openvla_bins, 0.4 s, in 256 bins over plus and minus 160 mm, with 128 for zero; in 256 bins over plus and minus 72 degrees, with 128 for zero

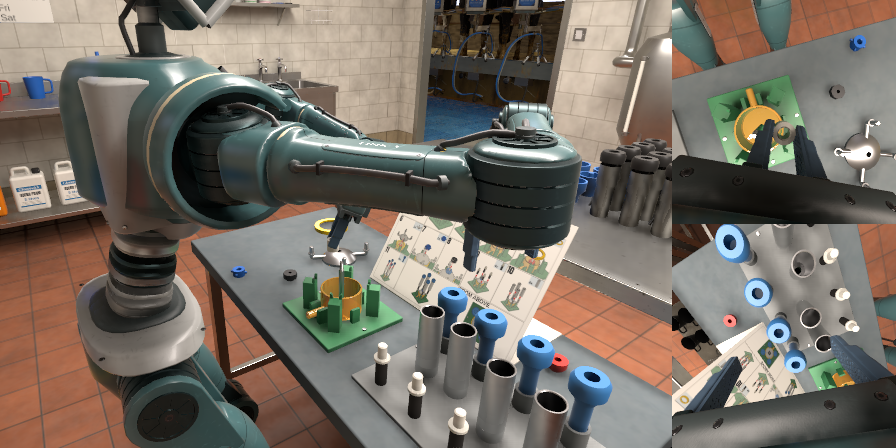R 265 51 727, 0 91 42, -93 15 -32, 110. L -5 34 1005, -38 86 35, -6 -40 91, 25. Base. Camera 601, 1 -92 -40

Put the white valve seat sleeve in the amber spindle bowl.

128 128 128 128 128 128 255 141 137 107 128 128 128 1 128 128 128
